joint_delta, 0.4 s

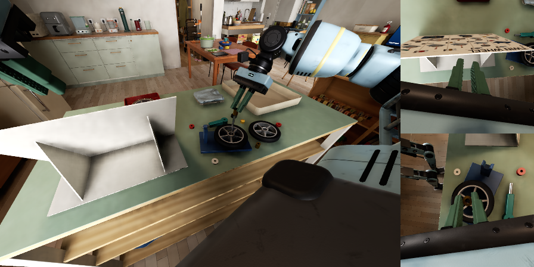R joints -10 104 48 97 133 -86 104, 453 -393 176, -3 54 -84, 100 5 0, 17. L joints 154 25 -83 99 -81 84 50, 506 25 343, 46 -25 -85, -48 -87 0, 15. Torso joints 345. Base. Camera 201 -48 431, 59 -43 -68, -59 -81 0

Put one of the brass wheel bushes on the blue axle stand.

R429484476521471580456484 L502499501498501502499500 T498 B500500500
